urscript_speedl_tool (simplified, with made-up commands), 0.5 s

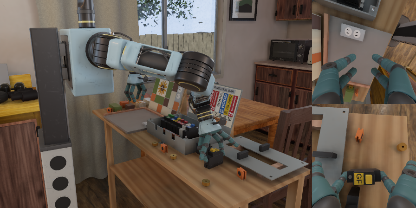R 219 450 927, 26 89 -38, -82 -1 -57, 112, tips 19 -92 115, 19 92 115, -19 44 133, -19 -45 132. L -112 350 1408, 0 100 0, -70 0 -72, 35, tips 19 25 131, 19 -26 131, -19 -25 131, -19 25 131. Base. Camera 497, 0 26 96, 100 2 0

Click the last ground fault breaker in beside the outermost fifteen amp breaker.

right: speedl(in_tool([0.043, -0.014, -0.169, 0.30, 0.00, -0.57]), a=5)
right: rq_move(0)
right: set_thumb([0.000, 0.000, 0.000])
right: set_index([0.000, 0.000, 0.000])
right: set_middle([0.000, 0.000, 0.000])
right: set_ring([0.000, 0.000, 0.000])
left: speedl(in_tool([0.000, 0.000, 0.000, 0.00, 0.00, 0.00]), a=5)
left: rq_move(175)
left: set_thumb([0.000, 0.000, 0.000])
left: set_index([0.000, 0.000, 0.000])
left: set_middle([0.000, 0.000, 0.000])
left: set_ring([0.000, 0.000, 0.000])
set_base([0.000, 0.000, 0.000])
